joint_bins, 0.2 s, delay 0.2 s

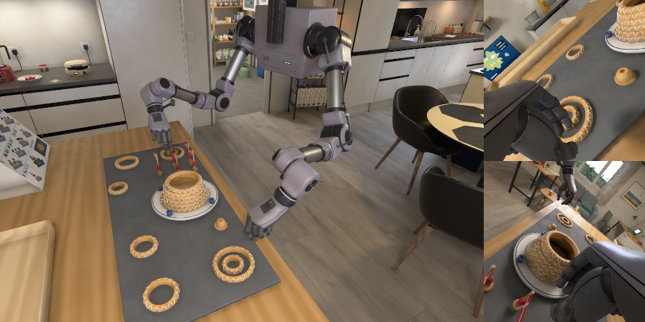R joints 27 1 91 40 -101 -59, 551 -161 1013, 3 6 -100, 29 95 6, 22, tips 15 28 124, 22 66 126, 5 65 126, -11 40 66, -27 38 59. L joints 19 27 83 44 -71 -30, 563 409 954, 0 0 -100, -90 43 0, 19, tips 15 -30 124, 22 -64 125, 5 -64 125, -11 -40 66, -27 -38 60. Torso joints 664. Base. Camera 1012 826 1583, -57 -63 -53, -75 66 1

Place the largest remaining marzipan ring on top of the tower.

109 158 150 135 147 169 60 128 128 128 128 128 128 128 128 128 128 128 128 128 128 128 136 124 113 126 132 121 52 128 128 128 128 128 128 128 128 128 128 128 128 128 128 128 128 128 128 128
